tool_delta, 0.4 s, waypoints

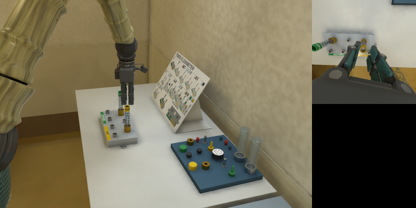R -105 545 1121, 1 100 0, 4 0 -100, 28. Base. Camera 743, 1 45 89, 100 -3 0

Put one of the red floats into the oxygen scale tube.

R652524528499500472492
